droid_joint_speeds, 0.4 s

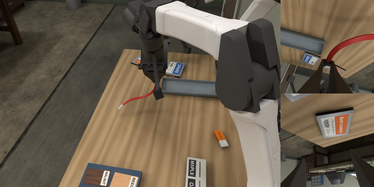R joints -5 -24 138 25 104 13, 343 -360 89, 61 -31 -73, 42 91 -3, 75. L joints 49 28 67 63 69 -36, 325 -66 137, -5 -50 -87, 100 0 -6, 13. Camera 287 530 598, 11 -75 -65, -99 -12 -4

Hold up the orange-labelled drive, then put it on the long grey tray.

[0.15, 0.07, 0.20, -0.23, 0.11, 0.14, 0.00, -0.46, -0.34, 0.36, 0.36, -0.67, -1.20, 0.90]
